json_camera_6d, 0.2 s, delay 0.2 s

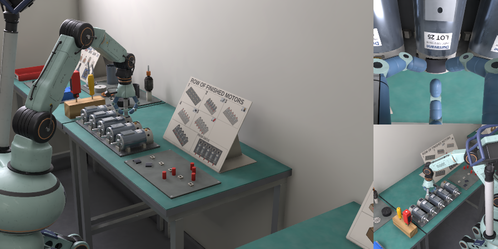R -275 -45 2428, -1 93 36, -10 -36 93, 31, tips 0 -23 133, 20 12 133, -21 12 133. Base. Camera 1722, 0 -93 -36
{"arm": {"position": [-0.275, -0.045, 2.428], "rotation": [-0.995, 0.031, -0.099, -0.103, -0.361, 0.927], "gripper": 0.031, "thumb": [0.000, -0.023, 0.133], "index": [0.020, 0.012, 0.133], "middle": [-0.021, 0.012, 0.133]}, "base": [0.000, 0.000, 0.000]}

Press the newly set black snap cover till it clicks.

{"arm": {"position": [-0.275, -0.042, 2.429], "rotation": [-0.995, 0.031, -0.099, -0.103, -0.361, 0.927], "gripper": 0.016, "thumb": [0.000, -0.017, 0.132], "index": [0.014, 0.008, 0.133], "middle": [-0.013, 0.008, 0.133]}, "base": [0.000, 0.000, 0.000]}
